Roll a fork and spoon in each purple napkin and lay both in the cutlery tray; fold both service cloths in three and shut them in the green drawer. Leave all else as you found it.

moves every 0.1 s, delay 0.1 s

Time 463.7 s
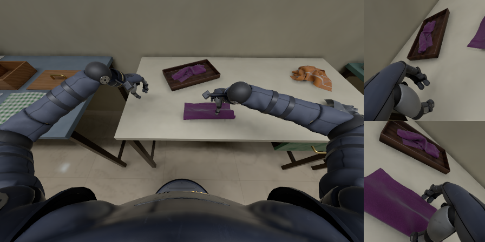C557 R544618353500600501499499600072t515503624i524590625m506590625r490540566l479539559e618571290 L452607365504600507450508414029t515475624i523431625m506431625r490459566l479461560e381576285 E500557

R486512497501501500500
R493512499
R497514500
R499516500
R500518500e499504499
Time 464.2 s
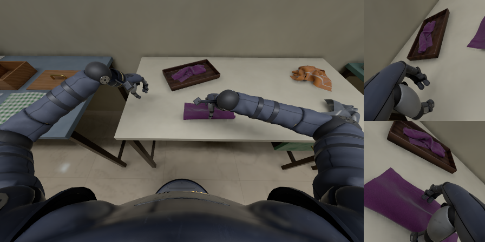C557 R538626352500600502500498600072t515503624i524590625m506590625r490540566l479539559e613576294 L452607365504600507450509414029t515475624i523431625m506431625r490459566l479461560e381576285 E500557

R500520499
R500519500
R500512500
hold
hold
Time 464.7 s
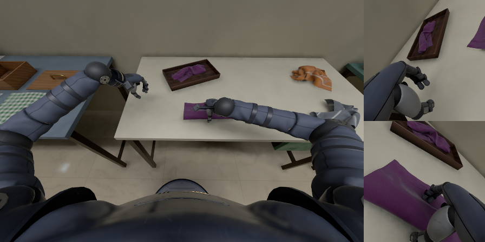C557 R538634352500600502500498600072t515503624i524590625m506590625r490540566l479539559e612580293 L452607365504600507450508414029t515475624i523431625m506431625r490459566l479461560e381576285 E500557

hold
R500500500
hold
hold
R501501500
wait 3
Rt500503500i500499500m500499500
R500500500t500509500i499496500m500496500r500500499l500500499 L500500500
Rt500516500i499493500m500493499r500500497l501500497
R500500500501500500500t500516499i499492500m500492499
R500501500t501518498i500490500m500490499r500500497l501501497
